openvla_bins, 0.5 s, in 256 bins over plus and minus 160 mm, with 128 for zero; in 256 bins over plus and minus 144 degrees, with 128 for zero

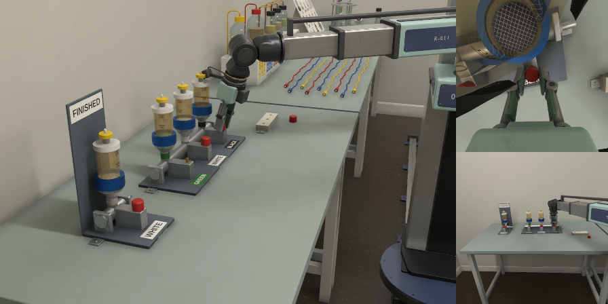R -16 -81 1492, -24 83 50, 51 -33 79, 24. Base. Camera 560, 0 -93 -38

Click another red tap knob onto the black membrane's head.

128 116 123 128 128 128 33 128 128 128
